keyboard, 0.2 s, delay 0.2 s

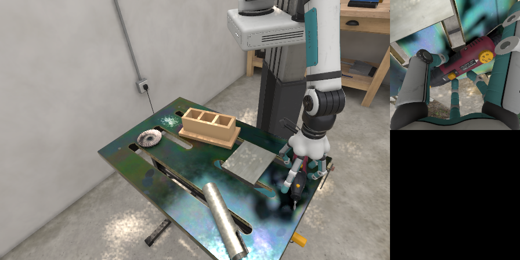R 277 560 426, 0 100 0, 91 0 -42, 54, tips 0 -34 147, 113 -37 129, 21 28 147, -21 29 147, -113 -37 129. Camera 598, -7 65 76, 99 11 0

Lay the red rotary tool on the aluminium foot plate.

> f3 x25 thumb 0 16 -11 index -4 1 4 middle -8 -11 -8 ring 7 -11 -8 little 4 1 4
